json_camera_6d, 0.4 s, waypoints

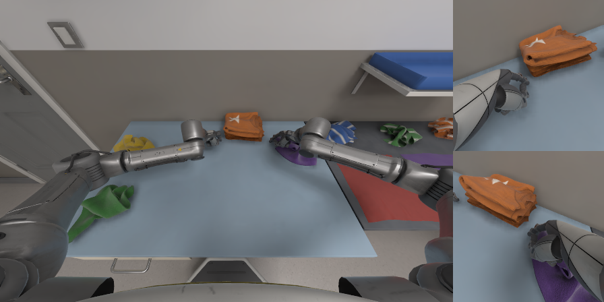R 248 -4 754, -30 71 63, 0 -66 75, 0, tips 27 86 102, 31 118 131, 5 42 72, -11 40 63. L -45 -10 763, 32 68 66, 1 69 -72, 0, tips 27 -85 102, 31 -119 131, 6 -44 71, -11 -40 64. Base. Head 0 48. Camera 1339, 0 -67 -75
{"right": {"position": [0.248, -0.004, 0.754], "rotation": [-0.955, -0.222, -0.198, 0.000, -0.664, 0.747], "gripper": 0.000, "thumb": [0.027, 0.086, 0.102], "index": [0.031, 0.118, 0.131], "middle": [0.005, 0.042, 0.072], "ring": [-0.011, 0.040, 0.063]}, "left": {"position": [-0.045, -0.010, 0.763], "rotation": [0.948, -0.236, -0.214, 0.009, 0.690, -0.724], "gripper": 0.000, "thumb": [0.027, -0.085, 0.102], "index": [0.031, -0.119, 0.131], "middle": [0.006, -0.044, 0.071], "ring": [-0.011, -0.040, 0.064]}, "base": [0.000, 0.000, 0.000], "head": [-0.001, 0.837]}

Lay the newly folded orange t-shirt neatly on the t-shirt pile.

{"right": {"position": [0.249, -0.042, 0.783], "rotation": [-0.951, -0.246, -0.186, -0.003, -0.597, 0.802], "gripper": 0.000, "thumb": [0.027, 0.086, 0.102], "index": [0.031, 0.119, 0.131], "middle": [0.006, 0.042, 0.070], "ring": [-0.011, 0.040, 0.063]}, "left": {"position": [-0.044, -0.044, 0.785], "rotation": [0.940, -0.275, -0.204, 0.004, 0.606, -0.795], "gripper": 0.000, "thumb": [0.027, -0.085, 0.102], "index": [0.031, -0.118, 0.131], "middle": [0.006, -0.043, 0.069], "ring": [-0.011, -0.040, 0.064]}, "base": [0.000, 0.000, 0.000], "head": [-0.001, 0.837]}
